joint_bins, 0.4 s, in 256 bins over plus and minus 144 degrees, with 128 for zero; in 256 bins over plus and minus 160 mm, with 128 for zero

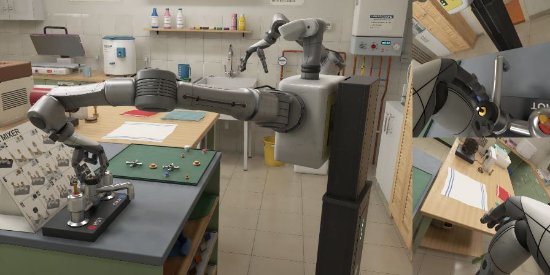R joints 27 97 16 111 -84 93 -150, 446 -399 1238, 0 0 -100, 100 0 0, 104, tips 9 -10 133, 25 112 135, 7 113 135, -11 113 131. L joints 86 83 -97 68 141 -100 -123, 528 570 999, 1 -1 -100, 52 85 0, 28, tips 15 -27 134, 26 -70 135, 6 -71 135, -11 -47 60. Torso joints 697. Base. Camera -351 1361 1464, 49 -82 -28, -86 -52 2

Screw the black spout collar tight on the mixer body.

128 128 128 128 128 128 128 255 128 128 128 128 128 128 128 128 128 128 128 128 128 126 129 129 123 124 119 74 127 156 138 130 113 133 128 114 133 128 128 128 128 128 128 128
